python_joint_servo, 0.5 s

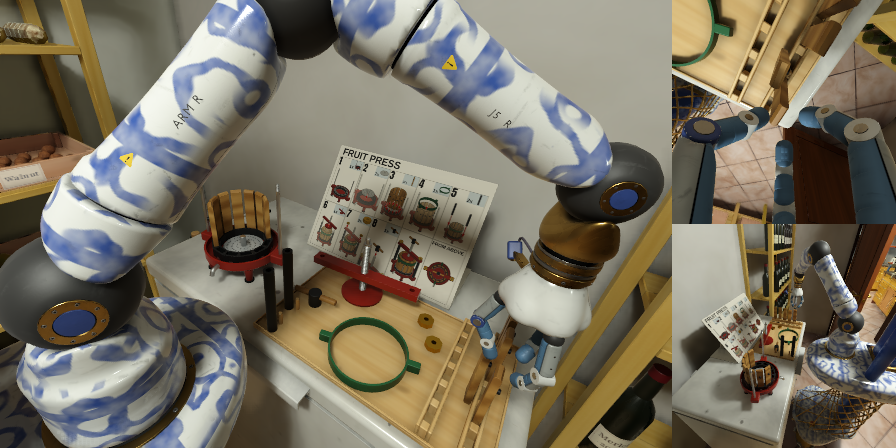R joints 22 37 -42 93 28 61 19, 373 -381 165, 0 1 -100, 0 -100 -1, 32, tips 0 -24 147, 21 12 147, -21 12 147. Torso joints 585. Base. Camera 9 -330 514, 72 48 -50, 58 -81 5
arm.servo_j([0.377, 0.649, -0.729, 1.621, 0.487, 1.062, 0.323])
arm.gripper.move(0.032)
arm.move_thumb(0.000, -0.024, 0.147)
arm.move_index(0.021, 0.012, 0.147)
arm.move_middle(-0.021, 0.012, 0.147)
torso.move(0.585)
base.move(0.000, 0.000, 0.000)

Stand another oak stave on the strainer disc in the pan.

arm.servo_j([0.398, 0.691, -0.698, 1.654, 0.519, 0.991, 0.294])
arm.gripper.move(0.012)
arm.move_thumb(0.000, -0.015, 0.145)
arm.move_index(0.012, 0.007, 0.144)
arm.move_middle(-0.012, 0.007, 0.144)
